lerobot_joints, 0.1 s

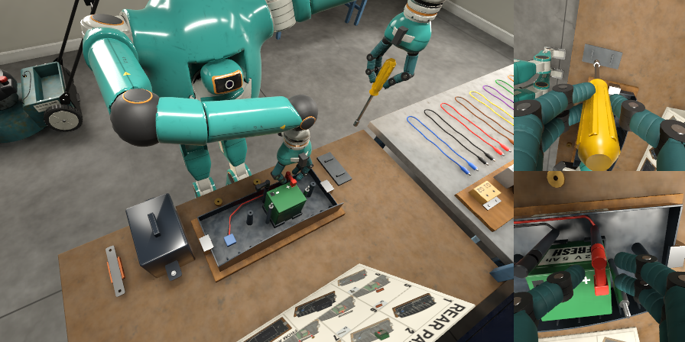R joints 103 26 -83 89 95 -77 -5, 427 70 144, 6 6 -100, 3 100 6, 27, tips 0 -22 146, 12 22 147, -12 22 147. L joints 109 86 -72 103 -64 106 54, 391 318 364, 0 0 -100, 99 16 0, 13, tips 0 16 145, 12 -12 145, -12 -16 146. Torso joints 486. Base. Camera 704 -227 742, -46 31 -83, 47 88 6
{"right_j1.pos": 103.0, "right_j2.pos": 26.0, "right_j3.pos": -83.5, "right_j4.pos": 88.8, "right_j5.pos": 95.0, "right_j6.pos": -76.8, "right_j7.pos": -4.7, "right_grip.pos": 21, "right_thumb_x.pos": 0.0, "right_thumb_y.pos": -22.3, "right_thumb_z.pos": 145.5, "right_index_x.pos": 11.5, "right_index_y.pos": 21.8, "right_index_z.pos": 146.5, "right_middle_x.pos": -11.5, "right_middle_y.pos": 21.8, "right_middle_z.pos": 146.6, "left_j1.pos": 109.1, "left_j2.pos": 86.5, "left_j3.pos": -72.2, "left_j4.pos": 103.1, "left_j5.pos": -64.3, "left_j6.pos": 105.8, "left_j7.pos": 54.0, "left_grip.pos": 10, "left_thumb_x.pos": 0.0, "left_thumb_y.pos": 16.1, "left_thumb_z.pos": 144.9, "left_index_x.pos": 11.5, "left_index_y.pos": -11.8, "left_index_z.pos": 144.7, "left_middle_x.pos": -11.5, "left_middle_y.pos": -16.4, "left_middle_z.pos": 145.5, "t1.pos": 485.9, "forward.pos": 0.0, "left.pos": 0.0, "turn_left.pos": 0.0}

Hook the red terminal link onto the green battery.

{"right_j1.pos": 104.5, "right_j2.pos": 26.5, "right_j3.pos": -83.8, "right_j4.pos": 88.8, "right_j5.pos": 96.5, "right_j6.pos": -76.7, "right_j7.pos": -4.9, "right_grip.pos": 22, "right_thumb_x.pos": 0.0, "right_thumb_y.pos": -22.7, "right_thumb_z.pos": 145.7, "right_index_x.pos": 11.5, "right_index_y.pos": 22.0, "right_index_z.pos": 146.5, "right_middle_x.pos": -11.5, "right_middle_y.pos": 22.0, "right_middle_z.pos": 146.5, "left_j1.pos": 109.1, "left_j2.pos": 86.5, "left_j3.pos": -72.2, "left_j4.pos": 103.1, "left_j5.pos": -64.3, "left_j6.pos": 105.8, "left_j7.pos": 54.0, "left_grip.pos": 0, "left_thumb_x.pos": 0.0, "left_thumb_y.pos": -3.9, "left_thumb_z.pos": 135.9, "left_index_x.pos": 11.5, "left_index_y.pos": 0.4, "left_index_z.pos": 139.5, "left_middle_x.pos": -11.5, "left_middle_y.pos": 3.6, "left_middle_z.pos": 136.5, "t1.pos": 485.9, "forward.pos": 0.1, "left.pos": -0.1, "turn_left.pos": 0.0}
